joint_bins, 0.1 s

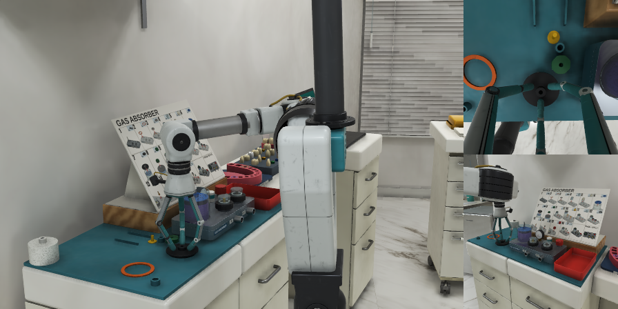R joints 42 83 -47 114 -98 86 -14, 391 -382 33, 0 0 -100, -73 -69 0, 36, tips 0 -24 199, 21 13 200, -21 12 200. Torso joints 324. Base. Camera -52 1100 665, 19 -95 -24, -98 -20 -1

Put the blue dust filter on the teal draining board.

130 129 130 129 131 131 129 52 128 128 128 128 128 128 128 128 128 128 128 128 128
